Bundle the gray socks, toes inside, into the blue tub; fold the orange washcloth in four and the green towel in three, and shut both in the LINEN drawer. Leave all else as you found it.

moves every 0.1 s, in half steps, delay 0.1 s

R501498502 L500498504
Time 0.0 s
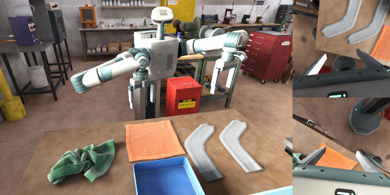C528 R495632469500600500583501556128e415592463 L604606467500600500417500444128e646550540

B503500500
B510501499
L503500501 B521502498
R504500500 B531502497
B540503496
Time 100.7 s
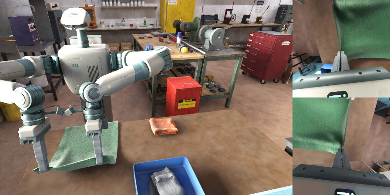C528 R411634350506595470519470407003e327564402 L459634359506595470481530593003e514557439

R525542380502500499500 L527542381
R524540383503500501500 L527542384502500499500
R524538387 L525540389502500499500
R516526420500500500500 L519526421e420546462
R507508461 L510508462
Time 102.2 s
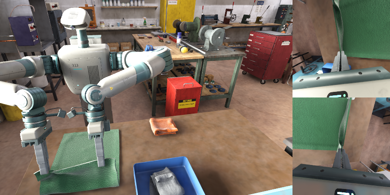C528 R411633355507594466520466408003e326562402 L459634364507594467481534592003e517556441

R480556615 L480556615497500499500
R483570605498500501500 L483568605497500499500
R485582586498500501500 L488582587497500499500
R489586568497500499500 L489586568497500499500
R493564544e502538495 L492564542
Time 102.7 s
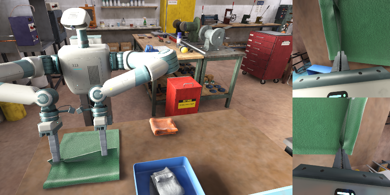C528 R407647378508593464519463409003e319567403 L456648387508593464481537591003e525559445

R497534521e501516497 L495532521
Re502500499
R500502504500500500500 L500500504
hold
hold
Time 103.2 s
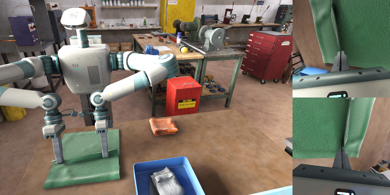C528 R407653382508593463519462409003e319571403 L455654391508593463481538591003e525564444

hold
hold
L501498502
L503498501
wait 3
R499498507 L500496509
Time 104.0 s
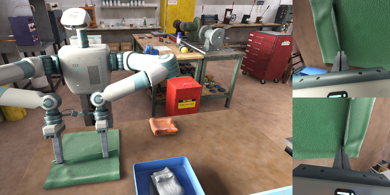C528 R407653382508593463519462409003e319571403 L455654391508593463481537591003e525564444

R497496513500500500510 L498494514500500500510
R497492517500500500507 L497490517500500500507
R496486520503500501521 L496484520503500501518
R495458530513500504500 L493458530513500503500
R491432545525500505518 L492434547525500505515e504450516
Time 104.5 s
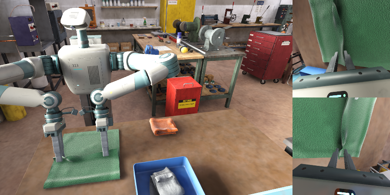C528 R406652384508593464519463409030e318570403 L455652393507593464481536591030e526563445

R488432569528502506500 L494434568528500506500
R484454593524502504500 L497456587525502505500
R480482611520504504500 L500482603520504504500
R479498618517504503503 L504498610517506503503
R476504622515504504500e504494500 L506504615515506504500e527498527
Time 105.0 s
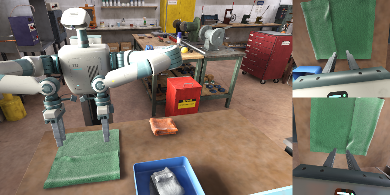C528 R403642402504598481518480404043e317563404 L454643410504598481481520596042e529555450

R477506623515504504505e511494499 L506506615514504502505
R478506625515506504500e514492497 L505506616514504502500
R480506620515506504500 L504506610514504502500
R484504584 L504504579
L503502541507502501500
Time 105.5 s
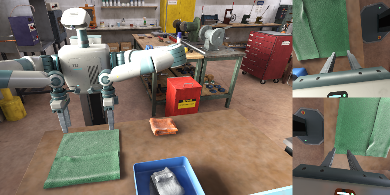C528 R398644427502600491515491402048e319561404 L456644434501600490485510598047e534554455

hold
R497500504503500501500
hold
hold
hold
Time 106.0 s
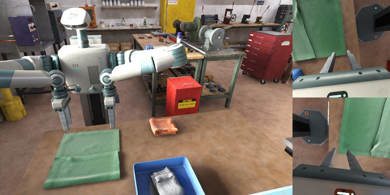C528 R398644431501600493515493401048e320562404 L456644437501600493485507599047e536554456

hold
R500500500
R500500496
R500500496
R501500497
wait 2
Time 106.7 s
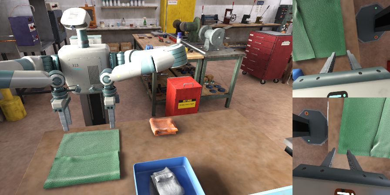C528 R398644430501600493515493401048e320562404 L456644437501600493485507599047e536554456

hold
R496532502500498500500 L498532505500498500500
R496562502 L498562510
R496578502500498500500 L498578510500498500500
R498566501 L498566505
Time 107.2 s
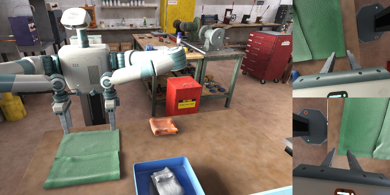C528 R398651430501600493516493401048e320566403 L456651438501600493484507598047e535558455

R499540503 L498540505
R499518503 L499516503
R500504496 L500504496
R502504486500500500492 L503506487500500500493
R503504479e489498501 L503506479
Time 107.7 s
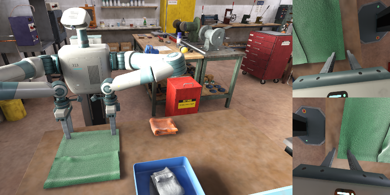C528 R398657429501600493516493402046e320573402 L456657438501600493484507598043e535564452

R504504473499500498478 L504506473498500501481
R504504473 L504506471
R503504479500500500490 L504506478500500500490
R502504486500500500490 L504506485500500500490
R501504493500500500493 L503506492500500500493
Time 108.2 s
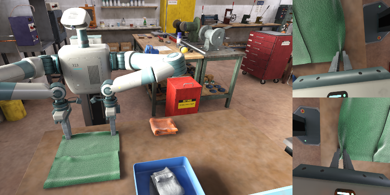C528 R398657425501600493516493402013e319572402 L456657433501600493484507598013e535564453

R500504496500500500493 L503506496500500500493
R501504497500500500493
hold
R500504500500500500494
hold
